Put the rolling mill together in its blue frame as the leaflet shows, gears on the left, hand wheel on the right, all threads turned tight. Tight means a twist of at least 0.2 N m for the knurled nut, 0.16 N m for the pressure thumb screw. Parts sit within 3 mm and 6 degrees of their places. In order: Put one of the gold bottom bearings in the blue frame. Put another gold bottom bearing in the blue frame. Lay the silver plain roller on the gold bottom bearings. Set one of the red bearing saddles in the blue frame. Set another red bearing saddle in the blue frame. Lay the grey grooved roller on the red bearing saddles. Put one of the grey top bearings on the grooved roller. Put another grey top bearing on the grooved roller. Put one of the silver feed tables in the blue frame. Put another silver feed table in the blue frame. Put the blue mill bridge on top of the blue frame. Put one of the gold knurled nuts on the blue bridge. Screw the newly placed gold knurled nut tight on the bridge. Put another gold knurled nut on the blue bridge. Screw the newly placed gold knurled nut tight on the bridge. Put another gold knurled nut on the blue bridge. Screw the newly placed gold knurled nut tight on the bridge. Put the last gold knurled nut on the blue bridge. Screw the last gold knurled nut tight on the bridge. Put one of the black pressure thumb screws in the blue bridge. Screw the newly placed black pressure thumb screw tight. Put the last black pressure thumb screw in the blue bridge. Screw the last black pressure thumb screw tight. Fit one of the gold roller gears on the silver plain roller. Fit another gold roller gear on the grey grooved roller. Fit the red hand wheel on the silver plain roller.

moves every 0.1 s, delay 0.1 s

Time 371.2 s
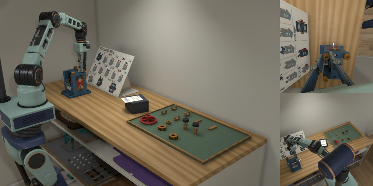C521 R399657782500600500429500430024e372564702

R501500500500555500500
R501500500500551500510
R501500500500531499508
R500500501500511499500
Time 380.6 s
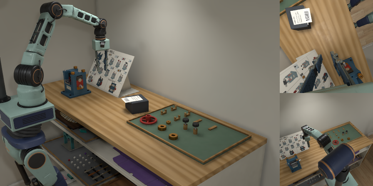C521 R438646746500600501414500449036e382550684

R545508458499487500500
R545509458500487500503
R545510458500487500500
R544512459499487500500
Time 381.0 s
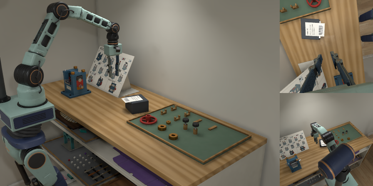C521 R458650728500600501426500433038e392550678

R545513459499487499500
R545513459500487499500
R544514458500487500500
R544515459500487500500
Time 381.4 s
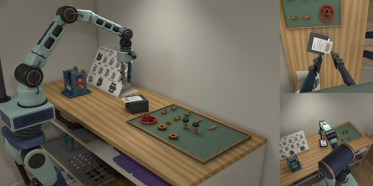C521 R481656707499600500442500418039e407555672

R544516459500487499500
R544516459500488499500
R544516459500488499500
R544517459500487499500
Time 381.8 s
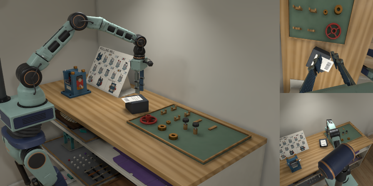C521 R498662691499600500457500410039e418561667

R544518459500487499500
R544518460500487499500
R542518461500488500500
R539517463500489500500
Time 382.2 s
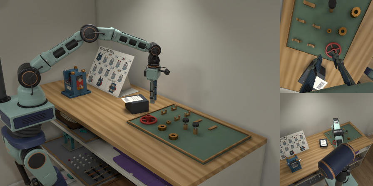C521 R517670673500600500476500403039e433575659

R534515469500491499500
R526512477500493499500
R518508484500495499500
R512505490500497499500
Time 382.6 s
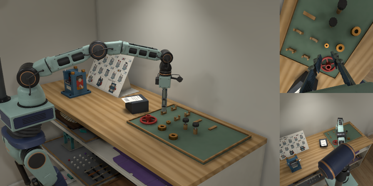C521 R531676660499600500489500401039e445597649

R507502495500498499500
R503501497
hold
hold
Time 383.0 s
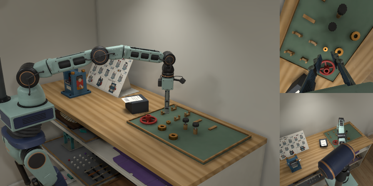C521 R533677658500600500491500400039e446600648

hold
hold
hold
R501507501
R502515501
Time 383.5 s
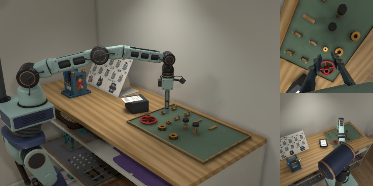C521 R533677658500600500491500400039e446600648

R502523501
R502527501
R502529501
R501526501
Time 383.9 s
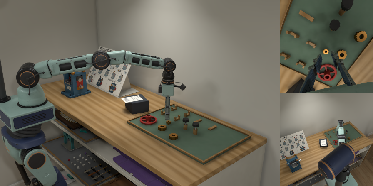C521 R534689659500600500491500400039e448609648

R500519500
R500512500
R500507500
hold
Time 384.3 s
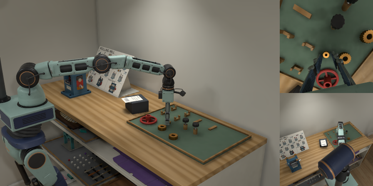C521 R534695659500600500491500400039e448612648

hold
R500499500500500500476
hold
hold
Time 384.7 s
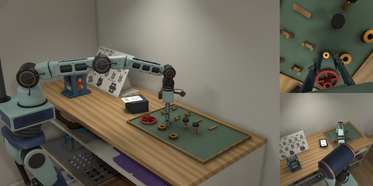C521 R534695659500600500491500400039e448612648

hold
hold
hold
hold
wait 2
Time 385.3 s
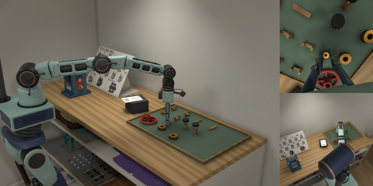C521 R534695659500600500491500400025e448612648

hold
hold
hold
R500491501500499500500
R498482504
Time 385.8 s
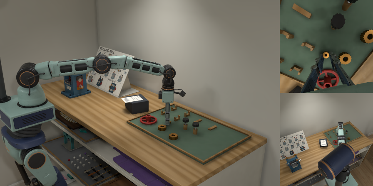C521 R534694659500600500491500400025e448611648

R488478512500497500500
R477479519500495500500
R467479525499493500500
R459479530499491500500
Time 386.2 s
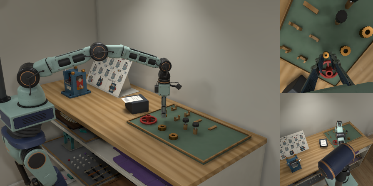C521 R525685667501600500498500400025e442590653

R454480535500490501500
R451480537500489501500
R452480536500489501500
R451480537500489502500
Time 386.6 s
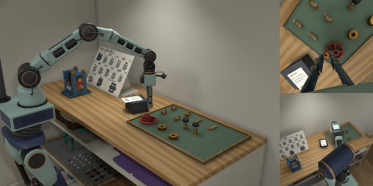C521 R507677681502600500513500401025e431573659

R452481536500490502500
R452481536500490501500
R452481537500489501500
R452481538499489501500
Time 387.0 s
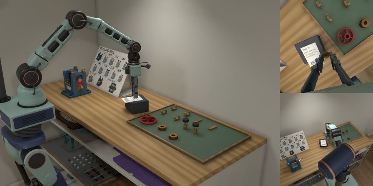C521 R483668699501600500531500405025e413556665

R453483537499489501500
R452484537500489501500
R452484537500490501500
R451485538500490501500
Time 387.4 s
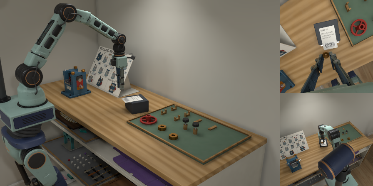C521 R464661713501600500544499410025e404550667

R452487538500489501500
R451487538500489501500
R451488538500489501500
R451489538500489501500
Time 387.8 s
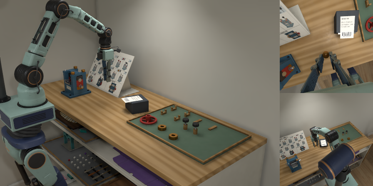C521 R440655732501600499560499420025e391546671

R450490539500489501500
R451491539501489500500
R450492538501489500500
R450493539500489500500
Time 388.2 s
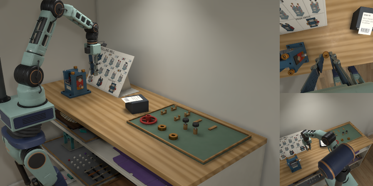C521 R418650749501600500573499431025e384546676

R450494539500489501500
R451494539500488501500
R450494538501488500500
R450495538501489500500
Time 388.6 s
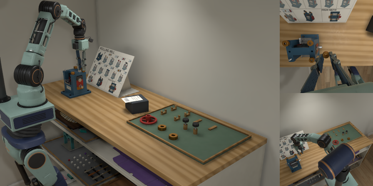C521 R396648766500600499584499445025e379550685

R450494539501489500500
R451495539500489500500
R455497535500490501500
R462502530501492501500
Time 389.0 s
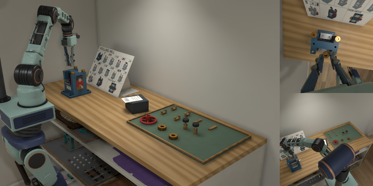C521 R374646782500600499592499460025e372559697

R472507521501494500500
R485513511501497500500
R495514504
R500510501
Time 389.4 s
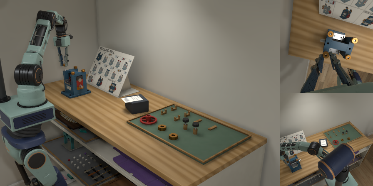C521 R366650788500600500594500465025e369564703

R500505500500499500500
R500502500500499500500
hold
hold
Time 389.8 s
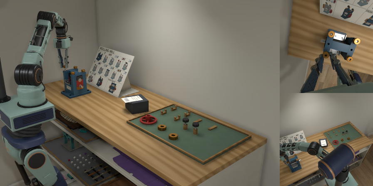C521 R367652788500600500594500466025e369565703

hold
hold
R500503499
R500507499501501501500
R500508500
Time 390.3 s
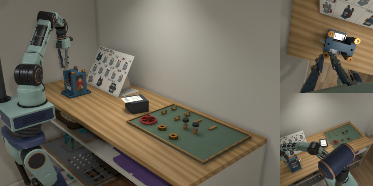C521 R367653788500600500594500465025e370564703

R500506500
R500505500
R500505500
hold
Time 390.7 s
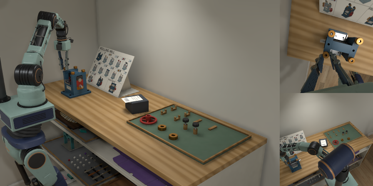C521 R367656788499600501594501465025e370565703

R500501500
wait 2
R499501500500523500500
R498501501500547500500
R498501502500555500500
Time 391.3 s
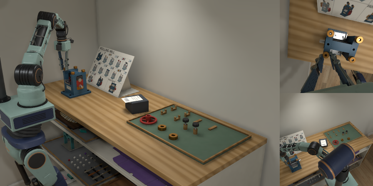C521 R366656789499600501582501443025e367565703

R499501502500555500500
R500501503499555500500
R500501503499555500500
R501501502500555500500
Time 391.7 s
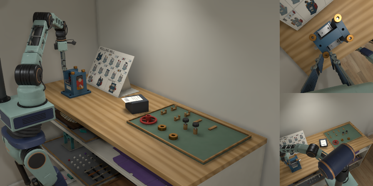C521 R365656790499600500523501403025e363566704

R502501502500556499500
R502501502500556499500
R503501502500555499500
R504501501500556500500
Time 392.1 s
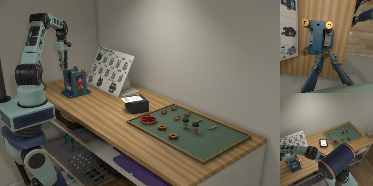C521 R366656791499600501443500418025e358567705

R504501500500551500510
R503501497500533499508
R502500495500507499500
R501499496500478500500
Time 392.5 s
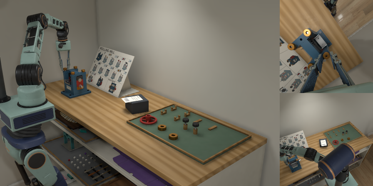C521 R367656790499600501403499475033e355567705

R501500499500456500500
R500500500500447500500
R499500501500445500500
R500499500500445500500
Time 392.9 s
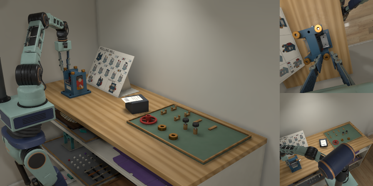C521 R367656790499600500438500422033e359566705

R501500500500446500500
R500500500500446500500
R499500500500445500500
R500499500500445500500
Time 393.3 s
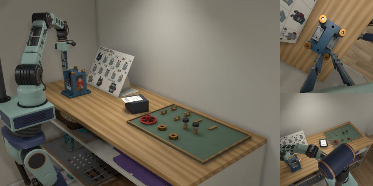C521 R367656790500600500517500401033e364566704

R500499500500446500500
R500500500500446500500
R500500500500446500500
R500500500500446501500
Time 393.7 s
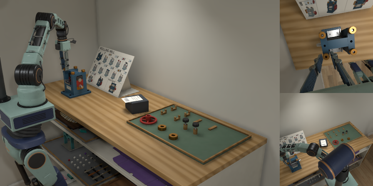C521 R367656790500600501584500446033e369566704

R500500500500445501500
R500500500500446500500
R500500500500446500500
R500500500500446500500
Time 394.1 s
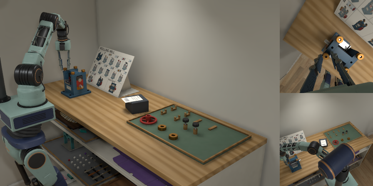C521 R367656790499600500597500526033e374567704

R500500500501446500500
R500500500501445500500
R500500500500445500500
R500500500500445500500
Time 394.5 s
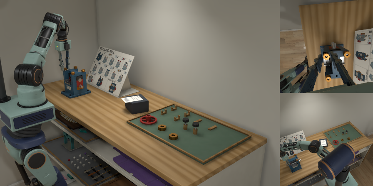C521 R367656790499600501546500589033e378569704

R500500500500446500500
R499500500500446500500
R500500501501450500481e512506501
R500500500501469500500
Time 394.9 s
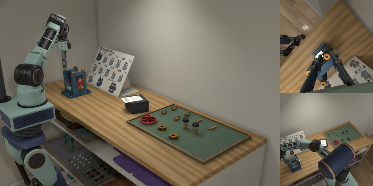C521 R367656790499600500466500594033e383571704

R501500499500490500500
hold
R500500501500500500500
hold
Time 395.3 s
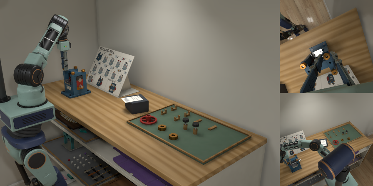C521 R367656790499600500450499586030e384571704

hold
hold
hold
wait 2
R500500500500523500500
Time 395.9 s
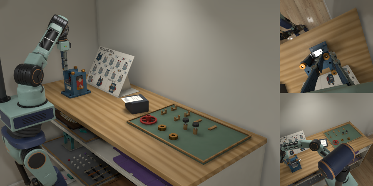C521 R367656790499600500450499586025e384571704

R500500500500546500500
R500500500500554500500
R500500500499555500500
R500500500499555500500
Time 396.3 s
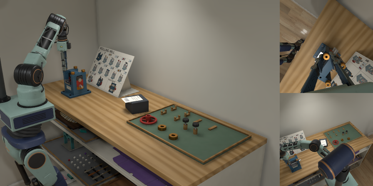C521 R367656790499600501513499599025e381570704

R500500499499554500500
R500500499499554500500
R501500499499555500500
R501500499499555500500
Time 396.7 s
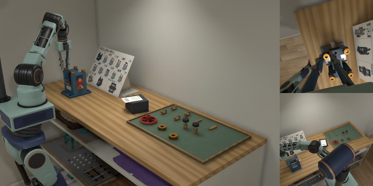C521 R367656790499600501587500549025e375567704

R500500499499555500500
R500500499499555500500
R500500499499554500500
R500500499499554500500
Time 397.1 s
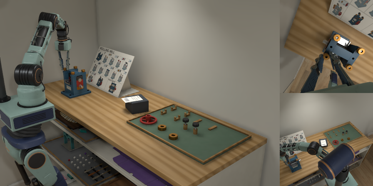C521 R367656790499600501595501468025e369566704

R500500499500554500500
R500500499500554500500
R500500499499554500500
R500500499499554500500
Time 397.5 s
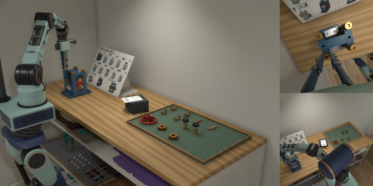C521 R367656790499600501540501409025e365566704

R500500499500555500500
R500500499500555500500
R500500499499554500500
R500500500499555500500
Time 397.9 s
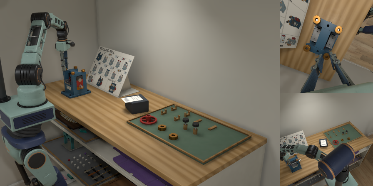C521 R367656790499600501459500409025e360566704

R501500500499554499500
R501500500500554499500
R501500500500550500510e493501500
R501499500500531500508
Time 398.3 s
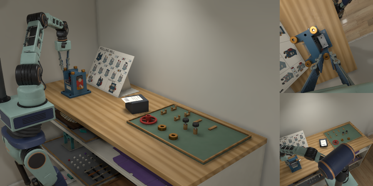C521 R367656790499600501406499466027e355567705

R500500500500511499500
hold
R500500500500496500500
R501500500500476500500
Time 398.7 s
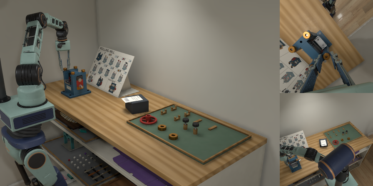C521 R367656790500600501403500475033e355567705

R500500500500456500500
R499500500500447500500
R500500500500445500500
R500500500500446500500
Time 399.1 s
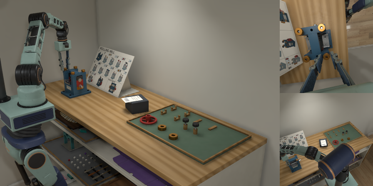C521 R367656790500600501446500416033e359566704

R500500500500445500500
R500500500500445500500
R500500500500446500500
R500500500500446500500
